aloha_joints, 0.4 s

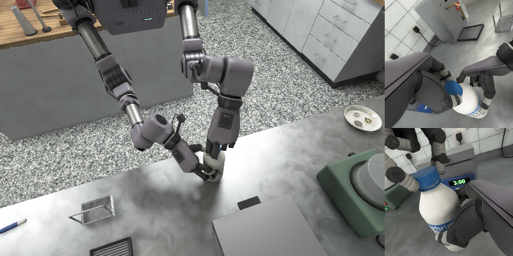R joints 44 -19 46 -150 42 -164, 691 168 990, 5 81 -59, 100 -5 1, 64, tips 15 12 125, 24 91 127, 5 90 125, -12 43 56, -28 40 51. L joints 57 -5 73 14 -97 -23, 694 172 1090, 0 0 -100, -85 53 0, 28, tips 22 -26 124, 23 -70 125, 5 -68 125, -12 -42 56, -28 -39 51. Torso joints 461. Base. Camera 1001 50 1634, -58 11 -81, 23 97 -3
[0.997, -0.090, 1.277, 0.246, -1.690, -0.398, 0.29, 0.022, -0.026, 0.124, 0.023, -0.070, 0.125, 0.005, -0.068, 0.125, -0.012, -0.042, 0.056, -0.028, -0.039, 0.051, 0.768, -0.327, 0.806, -2.627, 0.732, -2.868, 0.66, 0.015, 0.012, 0.125, 0.024, 0.091, 0.127, 0.005, 0.090, 0.125, -0.012, 0.043, 0.056, -0.028, 0.040, 0.051, 0.461, 0.000, 0.000, 0.000]

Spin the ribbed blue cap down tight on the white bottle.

[1.045, -0.048, 1.195, 0.397, -1.729, -0.576, 0.13, 0.015, -0.064, 0.107, 0.021, -0.047, 0.118, 0.005, -0.049, 0.117, -0.012, -0.043, 0.055, -0.028, -0.040, 0.051, 0.777, -0.326, 0.789, -2.611, 0.737, -2.884, 0.51, 0.018, 0.053, 0.113, 0.026, 0.080, 0.128, 0.004, 0.062, 0.120, -0.012, 0.043, 0.056, -0.028, 0.040, 0.051, 0.461, 0.000, 0.000, 0.000]
